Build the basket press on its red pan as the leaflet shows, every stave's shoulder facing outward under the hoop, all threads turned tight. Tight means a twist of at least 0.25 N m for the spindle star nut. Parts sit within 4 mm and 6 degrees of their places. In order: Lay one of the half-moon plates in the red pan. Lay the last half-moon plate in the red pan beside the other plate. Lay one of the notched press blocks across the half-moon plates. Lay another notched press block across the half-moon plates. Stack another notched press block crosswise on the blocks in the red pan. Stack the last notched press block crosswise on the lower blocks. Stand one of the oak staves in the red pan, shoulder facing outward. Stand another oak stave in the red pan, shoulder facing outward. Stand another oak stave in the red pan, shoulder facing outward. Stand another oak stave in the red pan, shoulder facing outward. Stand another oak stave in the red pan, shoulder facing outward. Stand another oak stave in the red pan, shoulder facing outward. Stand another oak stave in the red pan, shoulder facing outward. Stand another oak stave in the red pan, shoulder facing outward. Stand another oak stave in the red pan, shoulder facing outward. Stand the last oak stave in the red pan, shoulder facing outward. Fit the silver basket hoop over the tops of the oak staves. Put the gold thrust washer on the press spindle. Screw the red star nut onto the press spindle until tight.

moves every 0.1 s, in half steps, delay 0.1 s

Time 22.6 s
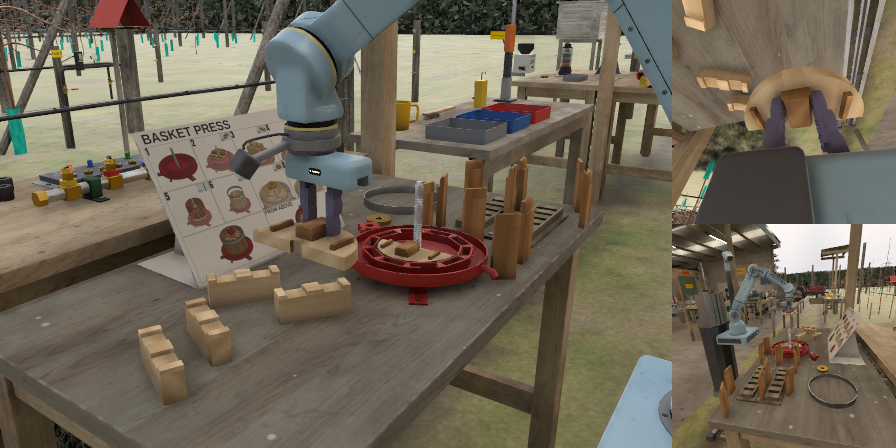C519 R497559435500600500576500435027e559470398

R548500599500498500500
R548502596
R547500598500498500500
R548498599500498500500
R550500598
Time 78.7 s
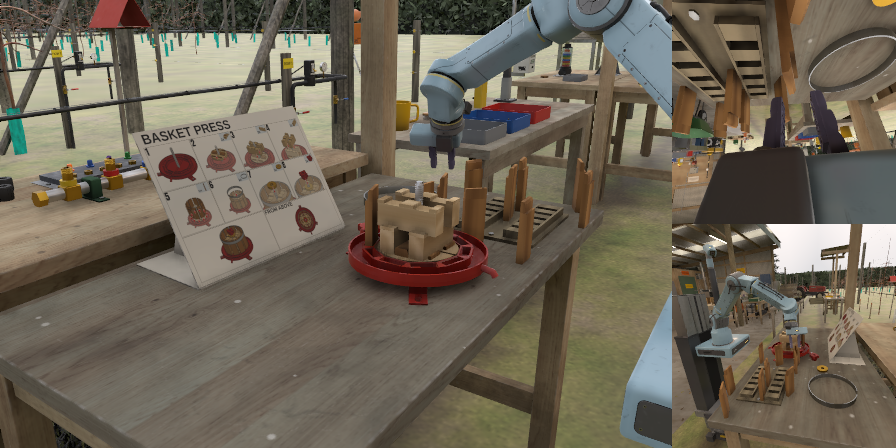C519 R564577575514591538407499536027e609496504

R496542502
R495544503
R493528502
R494514500
R497504500
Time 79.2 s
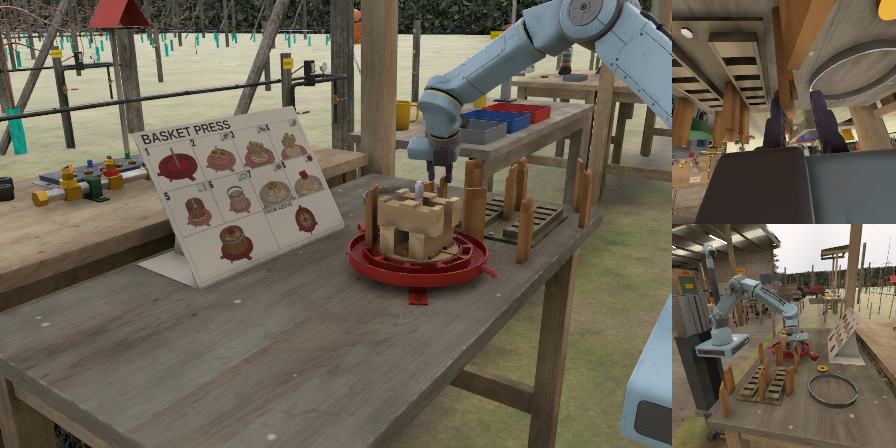C519 R563586576515591538407500537027e607501507

hold
R500498500500500500473
hold
hold
hold
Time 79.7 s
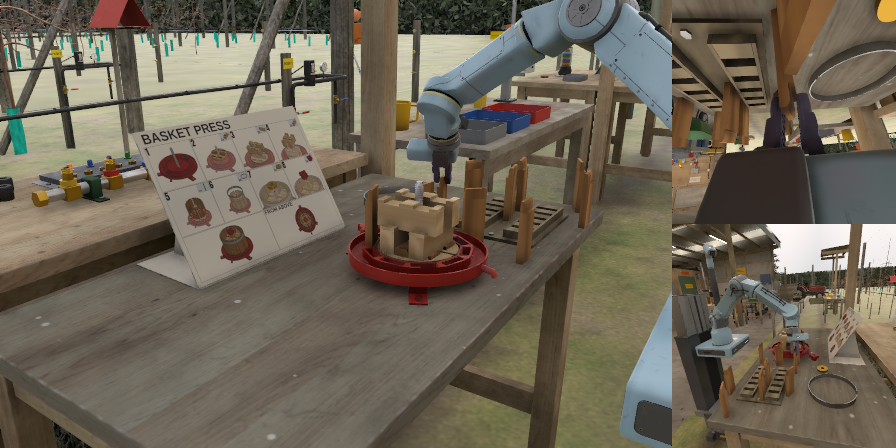C519 R563585576515591538407500537008e607501507

hold
hold
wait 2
R500476500
R500446500
R500416500
